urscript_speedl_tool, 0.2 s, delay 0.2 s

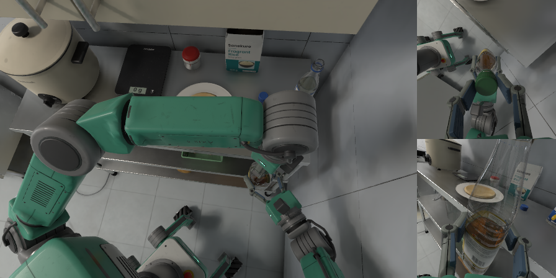R 78 670 143, -49 18 85, 86 0 50, 56. L 84 538 136, 0 100 0, 71 0 71, 36. Camera 736, -8 93 35, 100 9 0

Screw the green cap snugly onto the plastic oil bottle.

speedl(in_tool([0.000, 0.000, 0.000, 0.00, 0.00, 0.00]), a=5) # right
rq_move(145) # right
speedl(in_tool([0.002, 0.000, 0.002, -0.02, -0.03, 0.36]), a=5) # left
rq_move(196) # left
